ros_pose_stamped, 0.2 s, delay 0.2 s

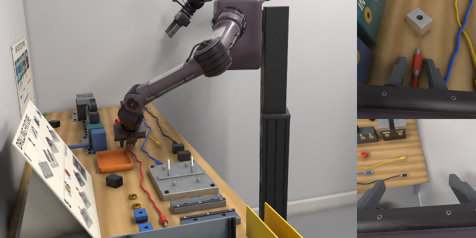R 386 -371 1229, 67 11 -73, 28 -95 11, 110. L 452 299 868, 29 -66 -69, -92 -40 0, 34. Base. Camera 39 1731 1358, 14 -95 -26, -99 -14 -4
right_pose: {position: {x: 0.3857, y: -0.3712, z: 1.2294}, orientation: {x: 0.918, y: 0.153, z: 0.365, w: 0.001}}
right_gripper: {position: 0.1100}
left_pose: {position: {x: 0.4518, y: 0.2986, z: 0.8681}, orientation: {x: 0.769, y: -0.504, z: 0.329, w: 0.215}}
left_gripper: {position: 0.0338}
base: {forward: 0.0000, left: 0.0000, turn_left: 0.000}

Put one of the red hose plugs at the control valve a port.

right_pose: {position: {x: 0.3858, y: -0.3712, z: 1.2294}, orientation: {x: 0.918, y: 0.153, z: 0.365, w: 0.001}}
left_pose: {position: {x: 0.4522, y: 0.2981, z: 0.8683}, orientation: {x: 0.769, y: -0.504, z: 0.329, w: 0.215}}
left_gripper: {position: 0.0000}
base: {forward: 0.0001, left: -0.0001, turn_left: 0.000}
